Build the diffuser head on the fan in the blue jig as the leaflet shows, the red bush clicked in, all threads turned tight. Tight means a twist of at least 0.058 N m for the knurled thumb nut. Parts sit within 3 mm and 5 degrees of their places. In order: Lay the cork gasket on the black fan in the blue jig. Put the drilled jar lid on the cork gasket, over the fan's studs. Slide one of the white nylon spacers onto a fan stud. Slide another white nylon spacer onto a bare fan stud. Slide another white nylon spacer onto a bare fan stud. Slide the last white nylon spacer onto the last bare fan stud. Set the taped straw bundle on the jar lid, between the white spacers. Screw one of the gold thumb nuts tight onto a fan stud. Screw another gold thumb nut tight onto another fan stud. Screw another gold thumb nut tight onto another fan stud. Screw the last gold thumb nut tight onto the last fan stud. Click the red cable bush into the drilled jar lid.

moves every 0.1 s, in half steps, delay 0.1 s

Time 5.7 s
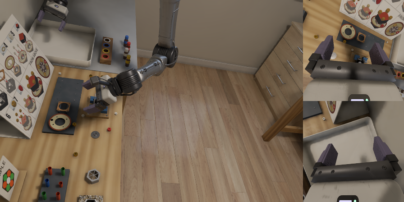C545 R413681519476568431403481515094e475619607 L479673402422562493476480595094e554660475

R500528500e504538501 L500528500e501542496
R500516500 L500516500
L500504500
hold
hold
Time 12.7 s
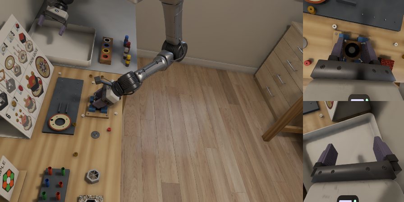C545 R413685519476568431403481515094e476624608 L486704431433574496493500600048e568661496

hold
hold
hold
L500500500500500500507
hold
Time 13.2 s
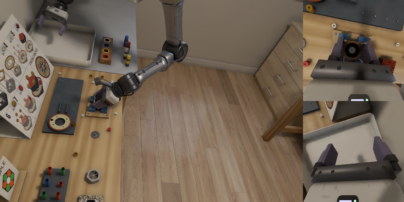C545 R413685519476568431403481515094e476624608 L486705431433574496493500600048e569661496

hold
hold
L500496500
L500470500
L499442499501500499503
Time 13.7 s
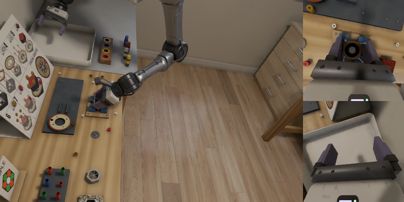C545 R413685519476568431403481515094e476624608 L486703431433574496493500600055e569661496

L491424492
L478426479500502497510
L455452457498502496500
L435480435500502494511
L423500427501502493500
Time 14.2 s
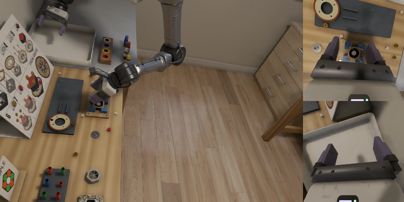C545 R414685519476568431403481515094e476624608 L478689423435576496494500600077e562664485

L422504426501504493511
L424506426500502492500
L426510427500502492506
L436526437500502494500e435494432
L449542449498502496500
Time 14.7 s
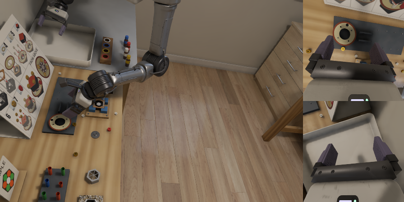C545 R413685519475568431403480515094e476624607 L459692404440580499497499600093e541665465

L469546468
L484540485
L496526496
L500510500
hold
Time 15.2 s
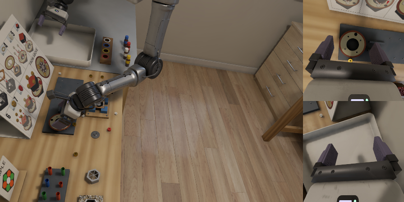C545 R413685519476568431403481515094e476624608 L455700399441581498497500600093e536665461

hold
L493514502
L486528503
L483534503
L490530502
L497524500
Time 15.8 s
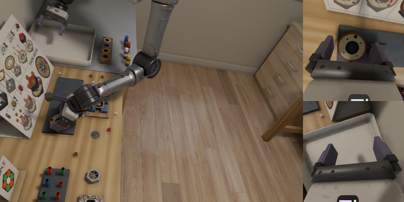C545 R413685519476568431403480515094e476624608 L452705400441581498497500600093e534665461

L499518499
L497510500
hold
hold
L501500501501500499497
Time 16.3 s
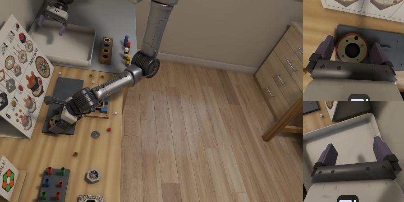C545 R413685519476568431403481515094e476624608 L452708400441581498497500600093e533665462

hold
hold
hold
hold
L501500499500500500497
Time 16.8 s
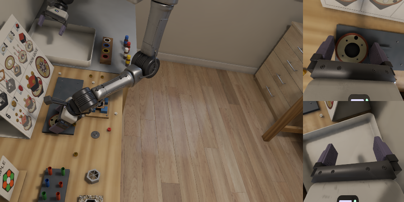C545 R413685519476568431403481515094e476624608 L452708400442581499497500600090e533665461

hold
L500500500500500500497
hold
L499500501500500500497
L500500500
hold
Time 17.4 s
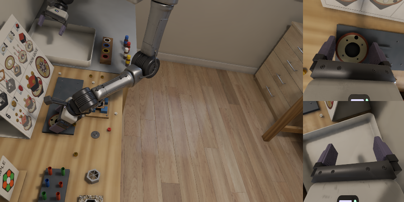C545 R413685519476568431403481515094e476624608 L452708400442581499497500600084e533665461

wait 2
L503468503500504500500
L509436508500510500500
L523422522500530500500
L539434537500552500500e556488465
L549456550500566500500
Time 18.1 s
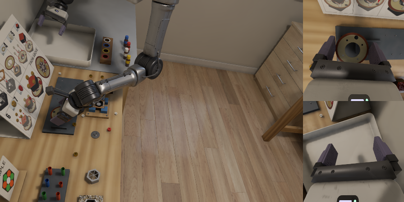C545 R413685519476568431403481515094e476624608 L456695404443581510517500599084e540664458

L555476552500574500500
L557492556501578501500
L560500556503578500500
L562506556501576499500
L562506553500576500500
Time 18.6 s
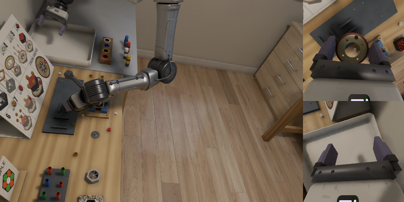C545 R413685519476568431403481515094e476624608 L470692418461582543573500568084e552659450

L558504549500572500500
L553504542501566499500e530476465
L542504534501552499500e529472461
L532502525501538499500e522478471
L516500512500520500500
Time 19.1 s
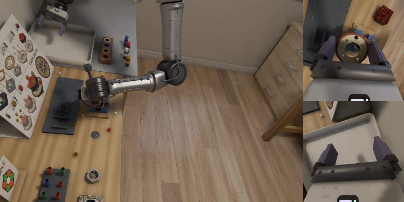C545 R413685519476568431403481515094e476624608 L482693429487582556597499523084e560653442

L506500506
hold
hold
L516502512503500500500
L529504525
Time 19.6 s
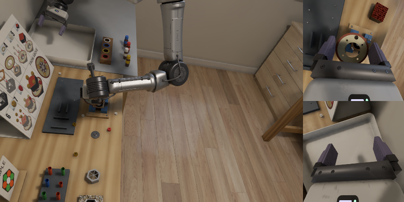C545 R413685519476568431403480515094e476624608 L484693430489581557598499520084e561653442

L532508527
L522510518
L509512508
L501512501
L500514500
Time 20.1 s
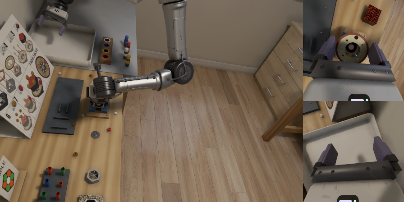C545 R413685519476568431403481515094e476624608 L489696434489581558598499520084e566653445

L500516500
L500524500
L500530500
L500534500
L500534500
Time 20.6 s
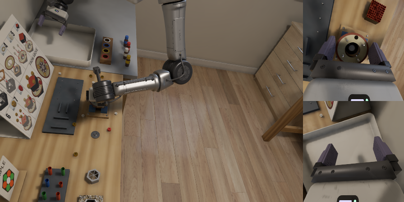C545 R413685519476568431403480515094e476624608 L489702434489581558598499520084e565654446

L501528501
L500518500
L500508500
hold
hold
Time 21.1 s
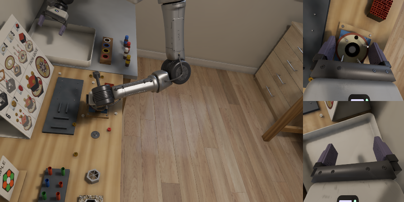C545 R413685519476568431403481515094e476624608 L489706434489581558598499520084e564655447

L500500500500500500510
hold
hold
hold
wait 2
L500482500
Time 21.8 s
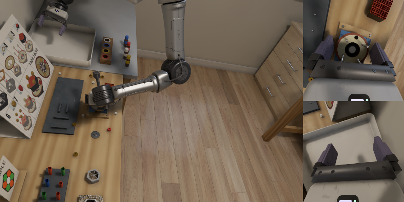C545 R413685519476568431403481515094e476624608 L489706434489581558598499520094e564655447

L500452500
L490436507501494501497
L472440521501484501500
L447464541503472503500
L424492560503462503500
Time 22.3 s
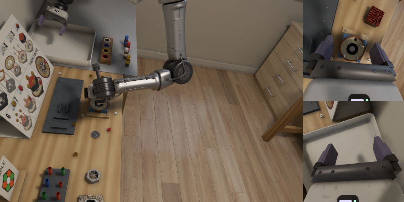C545 R413685519476568431403481515094e476624608 L485694437484581557596500527092e565655449

L411512570504454504497
L407518575504452504500
L409520570504452504497
L410520569504452504500
L410520569504450504497
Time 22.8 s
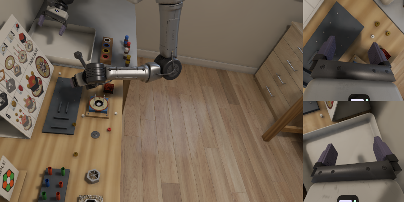C545 R413685519476568431403480515094e476624607 L462698454460578548578501563085e554664468

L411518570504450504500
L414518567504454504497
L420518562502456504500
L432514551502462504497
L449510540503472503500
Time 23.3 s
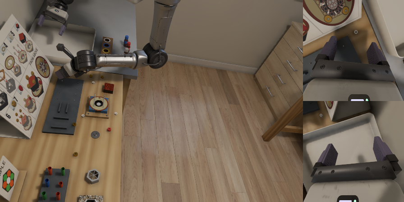C545 R413685519475568431403480515094e476624607 L440702470441575530545500589076e541667492

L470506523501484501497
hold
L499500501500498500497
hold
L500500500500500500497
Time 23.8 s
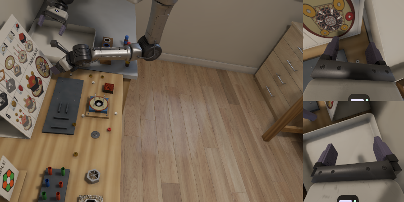C545 R413685519476568431403481515094e476624607 L435703475437574525536500593070e538667498

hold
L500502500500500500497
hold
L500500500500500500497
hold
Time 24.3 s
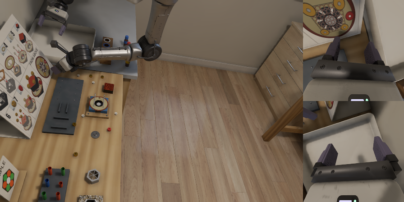C545 R413685519476568431403481515094e476624608 L434703475437574525536500593061e538667498

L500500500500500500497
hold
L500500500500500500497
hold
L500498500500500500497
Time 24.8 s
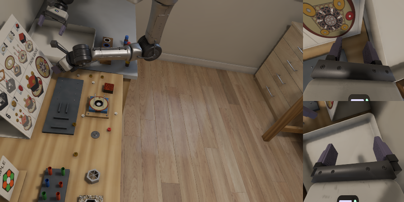C545 R413685519476568431403481515094e476624608 L434703475437574525536500593055e538667498

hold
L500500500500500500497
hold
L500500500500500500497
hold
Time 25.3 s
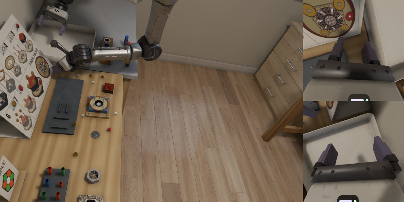C545 R413685519476568431403481515094e476624608 L434703475437574525536500593046e538667498

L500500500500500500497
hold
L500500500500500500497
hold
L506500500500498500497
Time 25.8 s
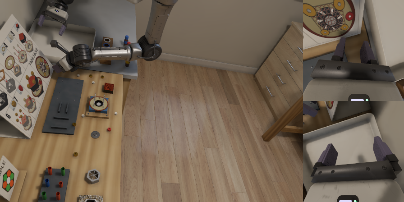C545 R413685519476568431403481515094e476624608 L434703475437574525536500593040e538667498

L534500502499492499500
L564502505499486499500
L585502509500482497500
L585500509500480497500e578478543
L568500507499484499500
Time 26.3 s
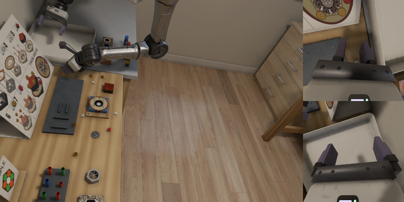C545 R413685519476568431403481515094e476624608 L448703476436575518526499597037e552664507

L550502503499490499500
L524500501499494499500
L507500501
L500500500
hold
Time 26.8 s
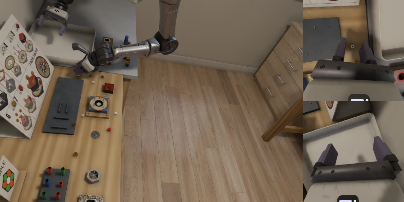C545 R413685519476568431403481515094e476624608 L456703477436575512519500598037e558661510

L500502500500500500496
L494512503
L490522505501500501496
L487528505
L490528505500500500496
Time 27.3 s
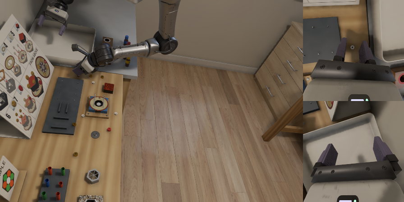C545 R413685519476568431403480515094e476624608 L455706477435575513519500598033e556662510

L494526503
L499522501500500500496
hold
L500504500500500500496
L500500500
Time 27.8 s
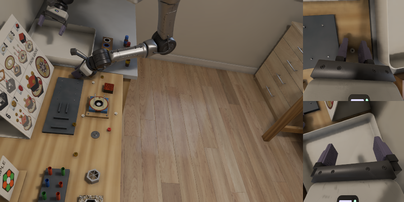C545 R413685519476568431403481515094e476624607 L454711478435575513519500598029e555662510

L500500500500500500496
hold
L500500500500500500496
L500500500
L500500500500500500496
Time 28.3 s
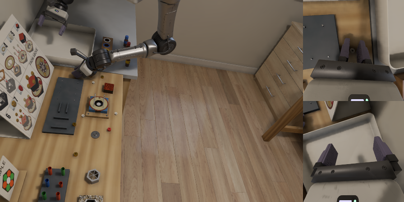C545 R413685519476568431403481515094e476624608 L454711478435575513519500598021e555662510

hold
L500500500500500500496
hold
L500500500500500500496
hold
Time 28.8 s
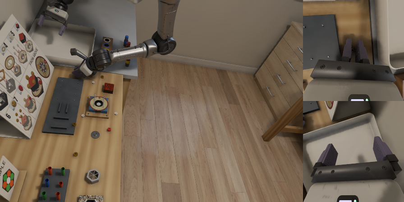C545 R413685519476568431403481515094e476624608 L454711478435575513519500598011e555662510

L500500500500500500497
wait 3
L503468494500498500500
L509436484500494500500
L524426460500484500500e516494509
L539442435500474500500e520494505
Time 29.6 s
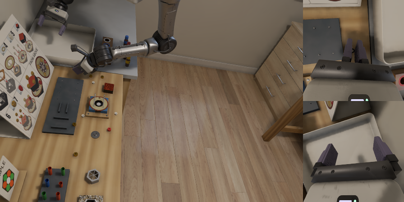C545 R413685519476568431403481515094e476624608 L456702474435575509514500599011e557661512

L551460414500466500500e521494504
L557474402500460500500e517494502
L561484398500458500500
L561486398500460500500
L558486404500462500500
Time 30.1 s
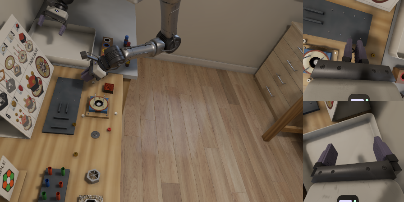C545 R413685519476568431403481515094e476624608 L471694450435575488481500598011e561660512

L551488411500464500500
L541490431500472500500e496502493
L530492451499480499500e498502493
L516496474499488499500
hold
